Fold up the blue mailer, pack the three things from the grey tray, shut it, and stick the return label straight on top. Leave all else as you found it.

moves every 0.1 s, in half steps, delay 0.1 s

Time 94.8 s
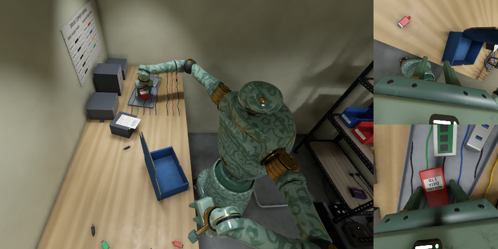C547 R445712519489597522590500543055e520655526 L524683313467586540465450579040e611650274

hold
hold
R500500500500500500490
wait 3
R501470499
R503440494500498500500
R509426478500490500500
R515426457500482500500
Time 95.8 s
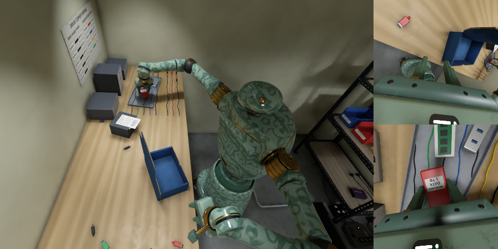C547 R445706518489597522590500543055e520655527 L524683313467586540465450579040e611650274

R523428439501476499500
R526434427501472499500
R530450416499470499500
R534466409499470499500
R537482403499472499500
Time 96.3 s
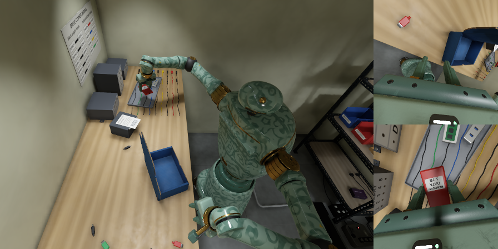C547 R452688499484597519576500565055e520651526 L524683313467586540465450579040e611650274

R539494398499472499500
R540500396499472499500e481478480
R540500396499474499500
R540500396499474499500
R540502396499472499500
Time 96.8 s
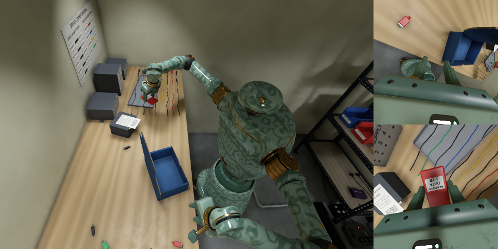C547 R461686474480597515560500580055e515646522 L524683313467586540465450579040e611650274

R540500396499472499500
R540500396499472499500
R540500396499472499500
R539500398499472499500e463472439
R540500396497472500500
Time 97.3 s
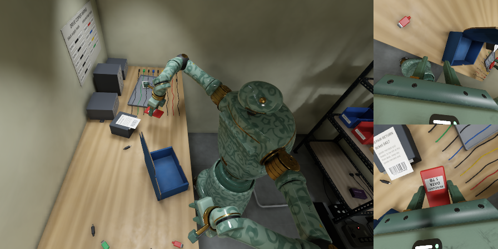C547 R472687443477597509535499594055e503638505 L524683313467586540465450579040e611650274

R540500396497472500500
R540500396499472499500
R540500396499472499500
R540500396499474499500
R540500396499472499500
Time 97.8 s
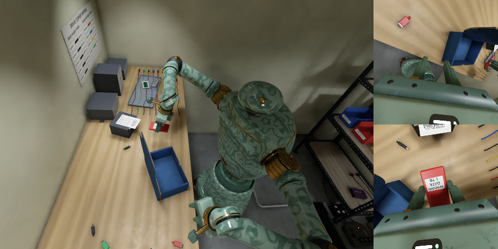C547 R481686418476597504512499599055e495634488 L524684313467586540465450579040e611650274

R540500396497472500500
R540502396497472500500
R540500396499472499500
R540500396499472499500
R540500396497472500500
